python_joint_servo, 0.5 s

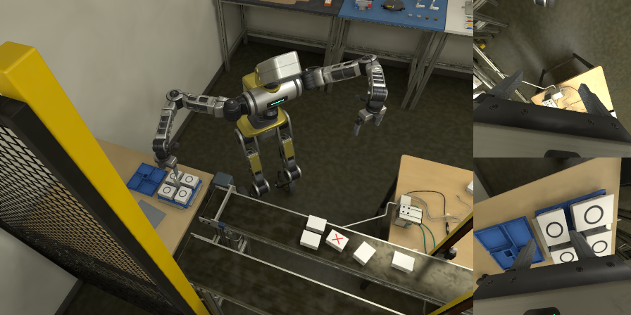R joints 84 134 -89 103 -86 86 -159, 94 -615 68, 0 0 -100, 79 62 0, 67. L joints 127 50 -106 89 -67 103 -142, 449 280 257, 0 0 -100, 0 100 0, 110. Torso joints 404. Base. Camera 1164 -622 1456, -57 20 -80, 43 90 -8
right.servo_j([1.458, 2.345, -1.545, 1.803, -1.507, 1.496, -2.778])
right.gripper.move(0.067)
left.servo_j([2.208, 0.872, -1.844, 1.549, -1.174, 1.802, -2.474])
left.gripper.move(0.110)
torso.move(0.404)
base.move(0.000, 0.000, 0.000)

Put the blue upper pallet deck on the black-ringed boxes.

right.servo_j([1.451, 2.331, -1.521, 1.653, -1.490, 1.526, -2.536])
right.gripper.move(0.050)
left.servo_j([2.203, 0.878, -1.846, 1.559, -1.178, 1.793, -2.472])
torso.move(0.409)
